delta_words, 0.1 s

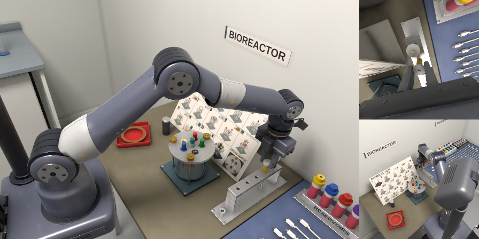R 301 625 607, -1 100 0, 57 0 -82, 25. Base. Camera 772, 1 60 80, 100 -2 0

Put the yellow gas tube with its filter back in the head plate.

R up 14 close 6
